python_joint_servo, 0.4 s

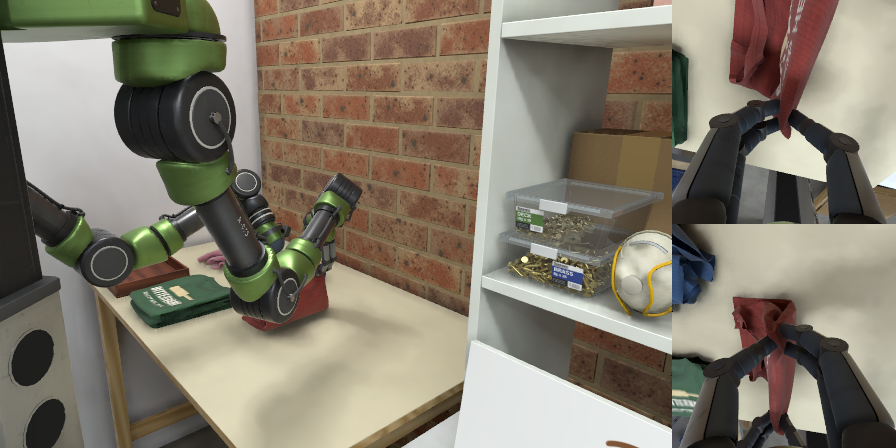R joints 16 24 94 43 -97 116, 630 -288 126, 10 4 -99, -49 -87 -9, 0, tips 0 -14 144, 12 3 146, -12 3 146. L joints -37 35 77 40 -99 113, 513 -193 126, 0 0 -100, -43 -91 0, 3, tips 0 11 145, 12 -10 146, -12 -8 146. Torso joints 603. Base. Camera -552 -565 587, 95 18 -27, 19 -98 0
right.servo_j([0.273, 0.418, 1.636, 0.750, -1.700, 2.030])
right.gripper.move(0.000)
right.move_thumb(0.000, -0.014, 0.144)
right.move_index(0.012, 0.003, 0.146)
right.move_middle(-0.012, 0.003, 0.146)
left.servo_j([-0.648, 0.606, 1.347, 0.691, -1.729, 1.970])
left.gripper.move(0.003)
left.move_thumb(0.000, 0.011, 0.145)
left.move_index(0.012, -0.010, 0.146)
left.move_middle(-0.012, -0.008, 0.146)
torso.move(0.603)
base.move(0.000, 0.000, 0.000)

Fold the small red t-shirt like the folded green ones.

right.servo_j([0.273, 0.420, 1.643, 0.751, -1.706, 2.035])
right.move_thumb(0.000, 0.016, 0.127)
right.move_index(0.012, -0.021, 0.132)
right.move_middle(-0.012, -0.022, 0.131)
left.servo_j([-0.647, 0.607, 1.353, 0.693, -1.734, 1.974])
left.gripper.move(0.000)
left.move_thumb(0.000, -0.020, 0.126)
left.move_index(0.012, 0.013, 0.134)
left.move_middle(-0.012, 0.016, 0.133)
torso.move(0.621)
